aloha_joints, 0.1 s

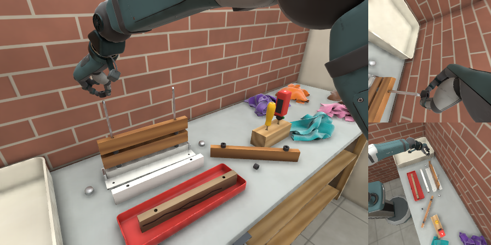R joints -23 29 74 30 -47, 707 264 332, 46 -28 -84, 51 86 -1, 6, tips 15 32 124, 16 62 125, 6 45 64. Torso joints 616. Base. Camera 105 299 527, 79 -39 -48, -46 -89 -3
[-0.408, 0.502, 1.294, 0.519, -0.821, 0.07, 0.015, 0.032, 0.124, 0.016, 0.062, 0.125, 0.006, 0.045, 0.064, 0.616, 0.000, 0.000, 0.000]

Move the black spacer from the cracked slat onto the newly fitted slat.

[-0.402, 0.573, 1.183, 0.549, -0.826, 0.00, 0.015, 0.039, 0.122, 0.016, 0.056, 0.123, 0.006, 0.045, 0.064, 0.616, 0.000, 0.000, 0.000]
